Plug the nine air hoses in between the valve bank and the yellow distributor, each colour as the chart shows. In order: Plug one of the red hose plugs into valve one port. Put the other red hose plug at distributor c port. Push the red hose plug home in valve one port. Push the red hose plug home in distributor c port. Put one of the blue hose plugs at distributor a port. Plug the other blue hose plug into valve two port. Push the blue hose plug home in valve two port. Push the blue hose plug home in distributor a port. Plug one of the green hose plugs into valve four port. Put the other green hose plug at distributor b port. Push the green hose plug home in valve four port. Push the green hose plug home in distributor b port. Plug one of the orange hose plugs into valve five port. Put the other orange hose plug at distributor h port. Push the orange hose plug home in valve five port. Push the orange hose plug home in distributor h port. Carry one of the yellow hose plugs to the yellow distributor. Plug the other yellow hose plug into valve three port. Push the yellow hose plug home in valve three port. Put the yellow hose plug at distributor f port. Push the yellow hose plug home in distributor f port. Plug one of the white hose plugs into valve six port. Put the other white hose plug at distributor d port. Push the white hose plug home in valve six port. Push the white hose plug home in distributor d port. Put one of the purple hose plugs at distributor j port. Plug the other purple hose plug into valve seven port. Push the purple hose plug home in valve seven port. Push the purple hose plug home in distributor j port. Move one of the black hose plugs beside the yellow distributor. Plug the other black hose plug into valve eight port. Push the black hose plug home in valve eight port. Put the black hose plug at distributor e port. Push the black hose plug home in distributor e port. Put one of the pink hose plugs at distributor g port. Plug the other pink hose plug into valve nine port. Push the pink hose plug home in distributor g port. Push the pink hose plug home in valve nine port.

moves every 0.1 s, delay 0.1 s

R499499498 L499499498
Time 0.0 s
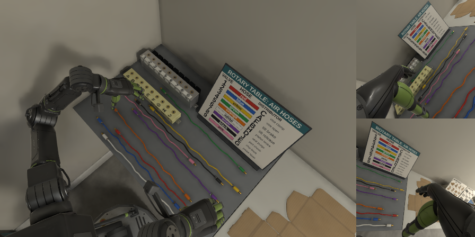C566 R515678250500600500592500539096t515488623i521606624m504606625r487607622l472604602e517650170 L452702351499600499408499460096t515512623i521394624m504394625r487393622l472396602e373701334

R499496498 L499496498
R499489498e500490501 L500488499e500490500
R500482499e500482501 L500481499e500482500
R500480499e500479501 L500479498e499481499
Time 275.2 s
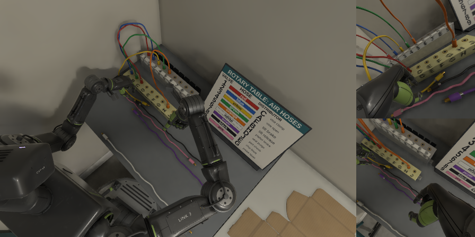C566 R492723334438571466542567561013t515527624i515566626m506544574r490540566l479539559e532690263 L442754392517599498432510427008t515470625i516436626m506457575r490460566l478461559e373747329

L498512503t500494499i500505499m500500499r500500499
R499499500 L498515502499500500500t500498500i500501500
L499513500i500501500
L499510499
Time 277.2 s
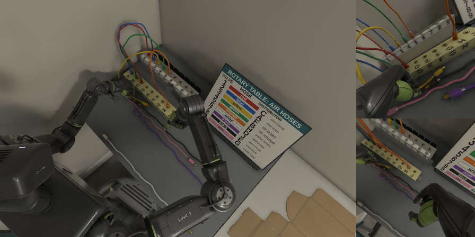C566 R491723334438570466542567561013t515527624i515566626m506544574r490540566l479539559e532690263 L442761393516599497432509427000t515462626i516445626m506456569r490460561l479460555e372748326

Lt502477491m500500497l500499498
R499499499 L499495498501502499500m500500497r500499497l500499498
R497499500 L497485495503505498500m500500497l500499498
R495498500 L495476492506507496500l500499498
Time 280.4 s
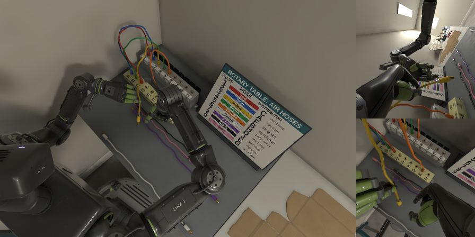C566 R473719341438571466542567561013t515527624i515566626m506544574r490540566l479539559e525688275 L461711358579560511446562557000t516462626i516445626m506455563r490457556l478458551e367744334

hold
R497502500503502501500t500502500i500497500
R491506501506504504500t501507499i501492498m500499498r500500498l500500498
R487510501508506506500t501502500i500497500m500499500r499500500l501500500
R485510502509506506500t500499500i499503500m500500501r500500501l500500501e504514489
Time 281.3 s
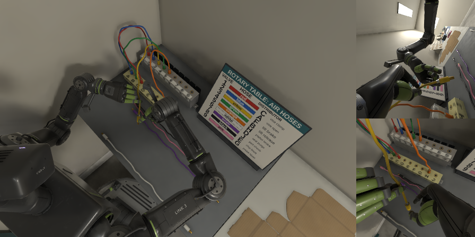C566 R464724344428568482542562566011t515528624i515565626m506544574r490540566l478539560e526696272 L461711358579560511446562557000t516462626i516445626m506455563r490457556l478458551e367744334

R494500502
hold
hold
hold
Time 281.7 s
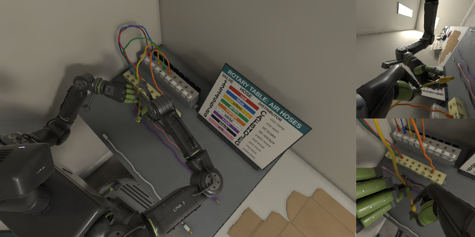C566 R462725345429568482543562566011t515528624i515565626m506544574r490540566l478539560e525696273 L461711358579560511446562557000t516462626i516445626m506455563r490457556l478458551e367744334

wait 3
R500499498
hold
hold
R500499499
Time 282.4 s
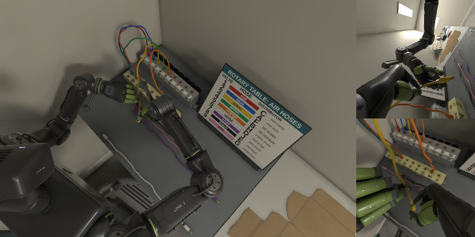C566 R462725345429568482543562566011t515528624i515565626m506544574r490540566l478539560e525696273 L461711358579560511446562557000t516462626i516445626m506455563r490457556l478458551e367744334

Rt500504500i500495500
hold
R499498499i501494500
Rt500503500i501494500
Ri501494500
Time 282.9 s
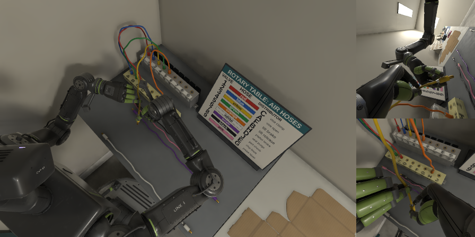C566 R462725345428568482543562566004t515532624i516559626m506544574r490540566l478539560e525696273 L461711358579560511446562557000t516462626i516445626m506455563r490457556l478458551e367744334

Rt500503501
Rt500505498i501492497m500500499r500500499l501500499
Rt501513496i502486494m500500497r500500497l501500497
Rt502519492i503480491
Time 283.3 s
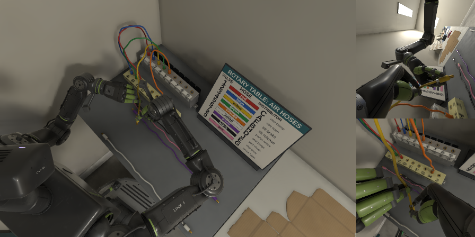C566 R462725345428568482543562566002t515532624i516556625m506544573r490540565l479539559e525696273 L461711358579560511446562557000t516462626i516445626m506455563r490457556l478458551e367744334

Ri503482492m500500497r500500497l501500497
Rt502520493i504481492m500500497r500500497l501500497
Rm500500497r500500497
Rm500500497r500500497l500500498
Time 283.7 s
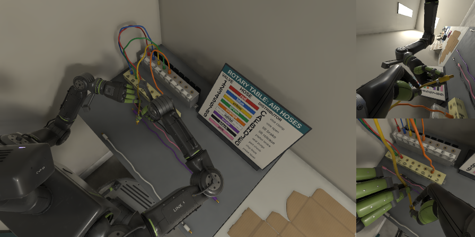C566 R462725345429568482543562566001t515534624i516556625m506544570r491540561l480539555e525696273 L461711358579560511446562557000t516462626i516445626m506455563r490457556l478458551e367744334

Rm500500497r500500497l500500498
hold
Rm500500497r500501498l500501498
hold
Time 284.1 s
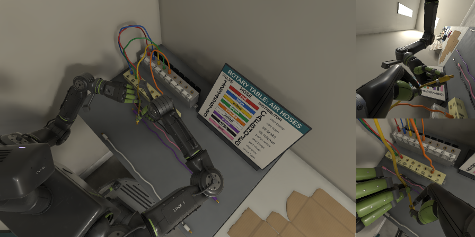C566 R462725345429568482543562566001t515534624i516556625m506544566r491540558l479539553e525696273 L461711358579560511446562557000t516462626i516445626m506455563r490457556l478458551e367744334

Rm500500497r499501498
Lt501485494i503514495m500501502r500501502l500501501
Rm500501498r499501499l500501499 Lt500500497i500499498m500501506r500501504l501501503
Lt499509499i498488500m500503509r500504507l501502507
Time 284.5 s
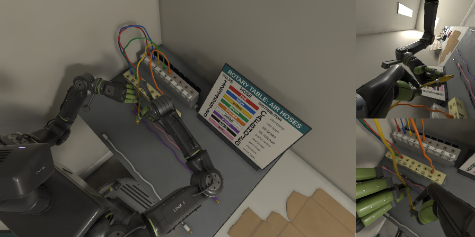C566 R462725345429568482543562566001t515534624i516556625m506545564r490541557l479540552e525696273 L461711358579560511446562557000t516463625i517445626m506456565r490458558l478459552e367744334

Lt499511499i498487499m500501508r500502508l501502506
Rr500502499l500501500 Lt499511500i499489499m500500505
Lt500505500i500496499l500501502
Lt500501500m500499501l500500502
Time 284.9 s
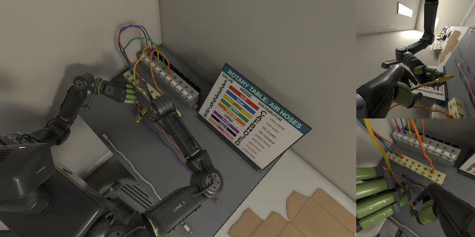C566 R462725345428568482543562566002t515534624i516556625m506545563r490542556l478541551e525696273 L461711358579560511446562557013t515473624i515433625m506457573r490460565l479461558e367744334

Li500501501
hold
hold
L497498498
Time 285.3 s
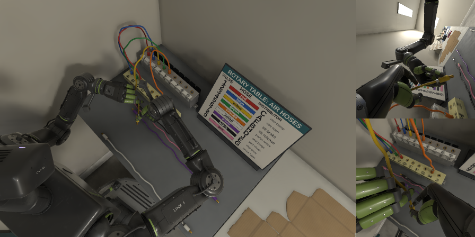C566 R462725345429568482543562566002t515534624i516556625m506545563r490543556l478542551e525696273 L461711358579560511446562557013t515473624i515433626m507456574r490460566l479461560e367744334

L494496497
L489491497e497498501
L485487499499500500500e495497502
L486493503496496501500e493499499
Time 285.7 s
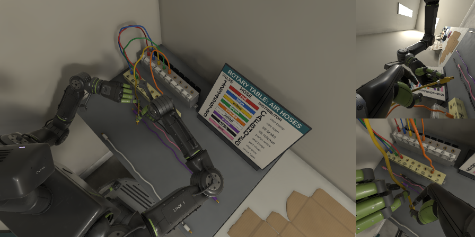C566 R462725345429568482542562566002t515534624i516556625m506545563r490543556l478542551e525695273 L456708358579560511446562556013t515473624i515434626m507456574r490460566l479461560e365743334

L490501507494492501500
L492504509492491501500
L492505509491490501500
L492505509492490502500
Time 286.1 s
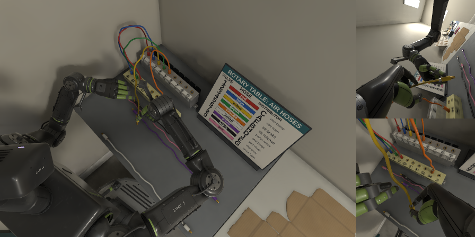C566 R462725345429568482543562566002t515534624i516556625m506545563r490543556l478542551e525695273 L452710362577563514438567540013t515473624i515434626m507456574r490460566l479461560e361745331

R499497500501501499500 L492505508492490502500
R498489505504506497500 L492505509492490501500
R496480511506511495500 L492505509492490501500
R495475513507513493500 L492505508492490501500
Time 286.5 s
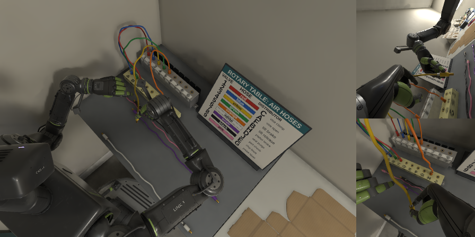C566 R461720348430571492551557565002t515534624i516556625m506545563r490543556l478542551e525693275 L448713366573567517431569522013t515473624i515434626m507456574r490460566l479461560e358746327

R494475513507514493500 L492505508492490501500
R494477513507514493500 L492506507493490500500
R496481513507514493500 L493506505493490499500
R498489511507514493500 L493505501494489498500
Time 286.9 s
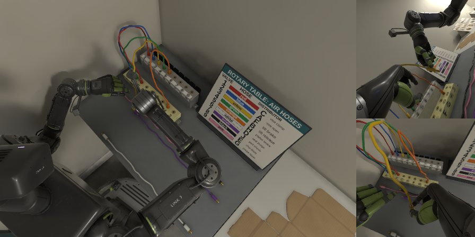C566 R459711356439578514570544557002t515534624i516556625m506545563r490543556l478542551e521685281 L444716370570569520430571502013t515473624i515434626m507456574r490460566l479461560e356748322

R499499510507514493500 L494506497495489496500
R501508508506514493500 L495506494496489495500
R502513507507513493500 L496506493497489494500e507512465
R502516507507513493500e492504508 L496505492497489493500e508510463
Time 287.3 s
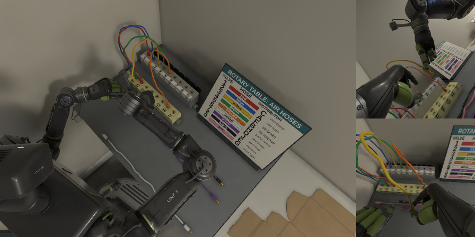C566 R460713360451581531583532546002t515534624i516556625m506545563r490543556l478542551e518684284 L442718369571566526435575487013t515473624i515434626m507456574r490460566l479461560e356752313

R502518507507514494500e490505509 L496506492497489494500e500506466
R503519507507514494500t504519493i503482492e488507510 L495506493497489494500e493502469
R502520507507514493500 L495506493497490494500e492501471
R502519507507514493500 L497504493498492495500e495500476
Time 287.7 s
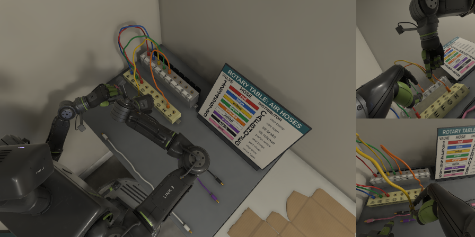C566 R462723365470581551594517528002t515534624i516556625m506545563r490543556l478542551e512688289 L440722367571560536447580472013t515473624i515434626m507456574r490460566l479461560e356755294

R503519507507514493500 L498502495499494496500e497500483
R506520509507514493500 L499501497
R509522512507513493500
R519524517505511494500
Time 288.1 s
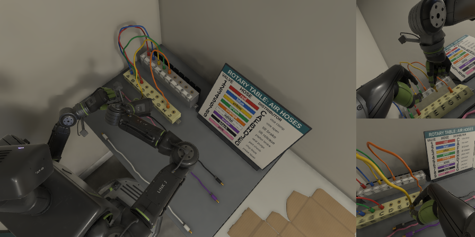C566 R465732371491577563599505509002t515534624i516556625m506545563r490543556l478542551e505694293 L439722366571558540452582468013t515473624i515434626m507456574r490460566l479461560e355755290

R527524520504509496500e494510501
R526519516503506498500
R519512511502503498500
R510506505e499508498
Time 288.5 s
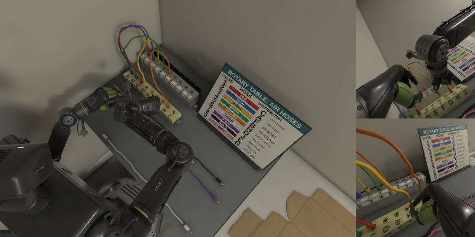C566 R476741379501574567600500499002t515534624i516556625m506545563r490543556l478542551e503697294 L439723366571558540452582468013t515473624i515434626m507456574r490460566l479461560e355755290

hold
hold
hold
hold
hold
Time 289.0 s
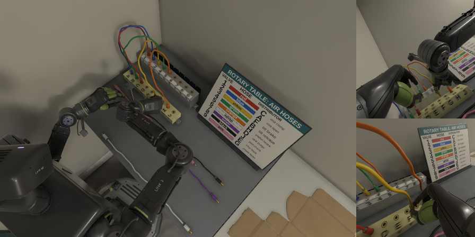C566 R476742379501574567600500499002t515534624i516556625m506545563r490543556l478542551e503699293 L439723366571558540452582468013t515473624i515434626m507456574r490460566l479461560e355755290

hold
L501499498
hold
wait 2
R501502505
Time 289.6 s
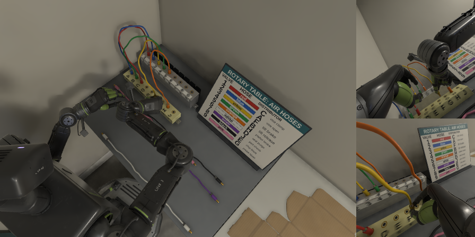C566 R476742379501574567600500499002t515534624i516556625m506545563r490543556l478542551e503699293 L439723366571558540452582468013t515473624i515434626m507456574r490460566l479461560e355755290

R501506511500501500500
R501508512500501499500
R501507511e490507503
R502504507e493509501
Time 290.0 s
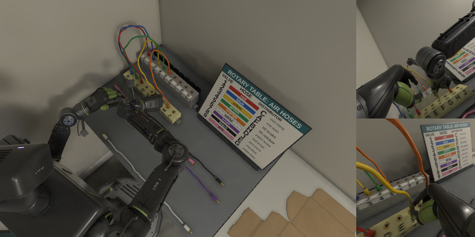C566 R477745385502574567600499498002t515534624i516556625m506545563r490543556l478542551e498701295 L439723366571558540452582468013t515473624i515434626m507456574r490460566l479461560e355755290

R501501503t502519494i503480492e495508500
R501500501 L500498498
hold
R500499498
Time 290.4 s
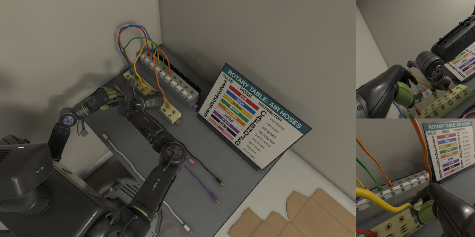C566 R477746386502574567600499499000t510537623i526553625m506545563r490543556l478542551e497703295 L439722366571558540452582468013t515473624i515434626m507456574r490460566l479461560e355754290

hold
hold
Rt509515495i494483492
hold
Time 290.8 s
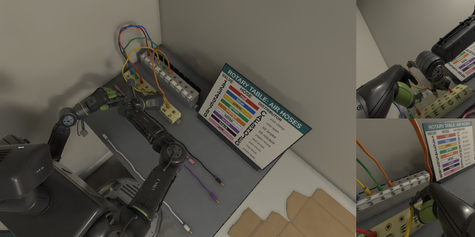C566 R477746386502574567600499499000t506540622i524553625m506545563r490543556l478542551e497703295 L439722366571558540452582468013t515473624i515434626m507456574r490460566l479461560e355754290

hold
Ri501478490
hold
hold
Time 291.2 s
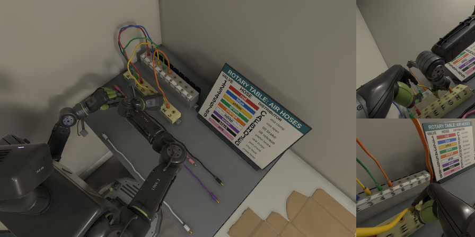C566 R477746386502574567600499499000t505537622i518553626m506545563r490543556l478542551e497703295 L439722366571558540452582468013t515473624i515434626m507456574r490460566l479461560e355754290

hold
hold
hold
hold
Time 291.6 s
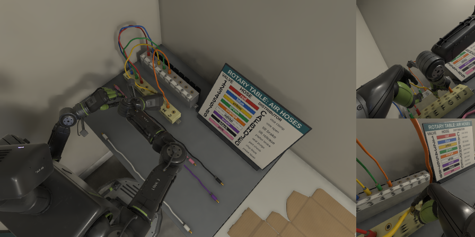C566 R477746386502574567600499499000t505537622i518553626m506545563r490543556l478542551e497703295 L439722366571558540452582468013t515473624i515434626m507456574r490460566l479461560e355754290

hold
hold
hold
hold
Rt512517495i502481492
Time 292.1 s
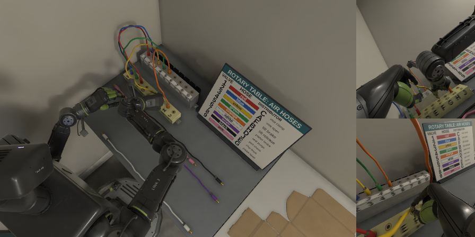C566 R477746386502574567600499499000t505537622i518553626m506545563r490543556l478542551e497703295 L439722366571558540452582468013t515473624i515434626m507456574r490460566l479461560e355754290

Rt512516496i502482493
Rt511515496i502482493
Rt511516496
Rt510512497i503487495
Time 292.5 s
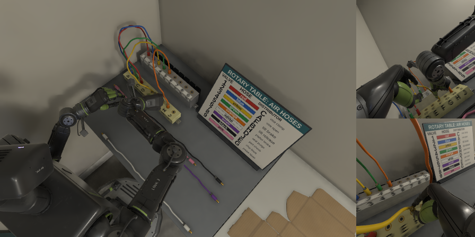C566 R477746386502574567600499499000t510541622i519545623m506545563r490543556l478542551e497703295 L439722366571558540452582468013t515473624i515434626m507456574r490460566l479461560e355754290

Rt506504499i499497499
Rt505505499i498495498
Rt506508498i500492497
Rt506510497i501490496
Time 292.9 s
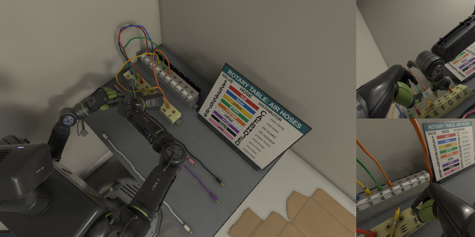C566 R477746386502574567600499499000t510540623i517546624m506545563r490543556l478542551e497703295 L439722366571558540452582468013t515473624i515434626m507456574r490460566l479461560e355754290

Rt506513496i502488495
Rt506514496
hold
hold
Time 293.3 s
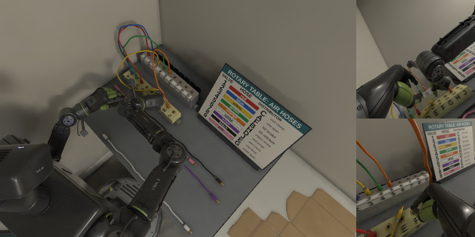C566 R477746386502574567600499499000t510542623i519544623m506545563r490543556l478542551e497703295 L439722366571558540452582468013t515473624i515434626m507456574r490460566l479461560e355754290

Ri501489495
Rt507513496
Rt507513496i501489495
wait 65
R496494490499498501500i501490495 L501502504497498503500i500502500e503501507
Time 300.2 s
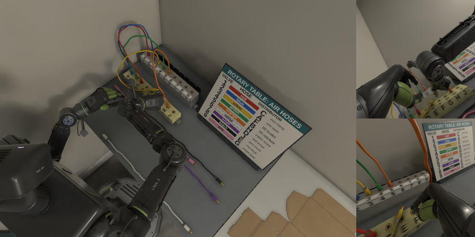C566 R477746386502574567600499499000t509542623i519544623m506545563r490543556l478542551e497703295 L439722366571558540452582468013t515473624i515434626m507456574r490460566l479461560e355754290

R492490481497497501500t507505499i500499499m500499503r500499502l500500501 L502504510494496506500t500495499i500507498l500500499e506501516
R488486474495495502500t506493501i497515503m500500506r500498506l501499503 L503506514492495509500t500497500i500502500l500501500e510501523
R486483470494494503500t506485502i497522504m500499510r500497507l501498505 L503508518490494511500t500494499i500506499l500500499e512500529
R486482467493493503500i497520502m500499508r500498507 L502509520489493512500t500502501i500498501l501500500e512498534
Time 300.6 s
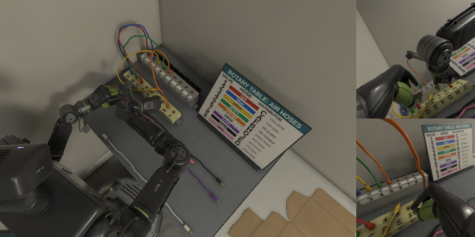C566 R472742377496578563600501504000t510540623i518549624m506545567r490541560l478541553e503701292 L440726371563569537446572457008t515470624i515437625m507456574r490460566l478461560e359755299

R489483466492493503500 L502510520488493513500t500501500e512496536
R495485467491492503500l500500502 L502510520488493512500e516495534
R501487468490491504500m500500501r500500502 L502509520489493512500
R505488469490491504500l500500502 L503509519489492512500
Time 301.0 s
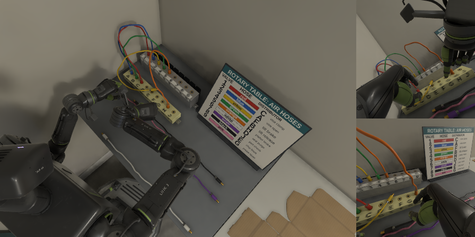C566 R469735362486584552599507515011t515528625i516565626m506544574r490540565l479540557e512698287 L440731380545585528440552439009t515470624i516437626m507456574r490460566l479461559e365753314

R507489470490491504500 L504508517489491511500
R507490471490490504500l500500501 L505507514489490509500e518491524
R506489472490490504500 L506507512489488508500e513489524
R507489475490491504500l500499501 L506507511490487507500e516490520
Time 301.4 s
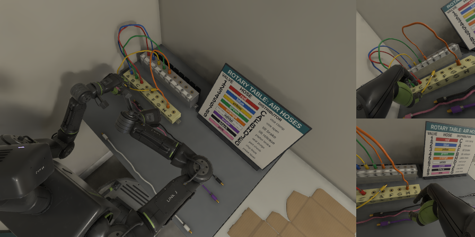C566 R471731349475590536595516528012t515528625i515566626m506544574r490540566l478540559e520695279 L441736388528594517444531423009t515470624i516437626m507456574r490460566l479461559e373749325

R509491478490491504500 L506506509490487506500e516491518
R511492482490491504500 L507506507490487505500e514489519
R513492487490491504500 L507505508490486505500e516489516
R514492490491491504500 L506506508490486505500e517488516
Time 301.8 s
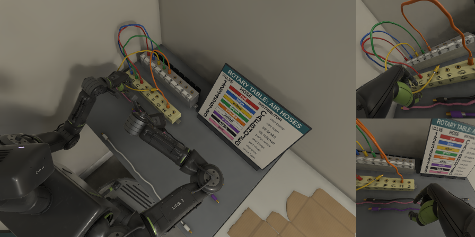C566 R475728340465592518589526537012t515528625i515566626m506544574r490540566l478539559e526692272 L443739391517598506460513409009t515470624i516437626m507456574r490460566l479461559e380744333

R514493490491491504500 L506506508490487505500e513486518
R513493491490490504500 L506506508490487505500e512484519
R513493492490491504500 L506505508491487505500e512484518
R511494493493493503500 L504505506493489504500e512488513
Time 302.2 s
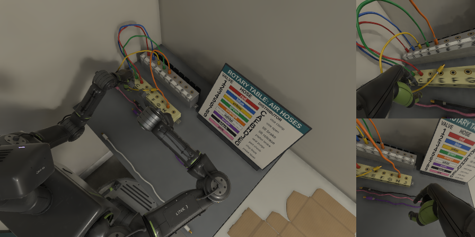C566 R481725336458591498581538545012t515528625i515566626m506544574r490540566l478539559e530689268 L446743395510599493479495402009t515470624i516437626m507456574r490460566l479461559e386738340

R508496494495495502500 L502503504495492503500
R503497496497497501500 L501500501497496501500
hold
hold
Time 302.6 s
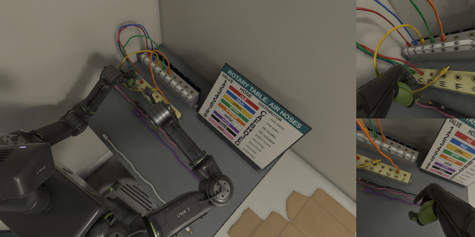C566 R484723333456589489577543547012t515528625i515566626m506544574r490540566l478539559e531688267 L447744396507599487489488401009t515470624i516437626m507456574r490460566l479461559e388736342

hold
hold
R500500499 L499499500
R500500500
hold
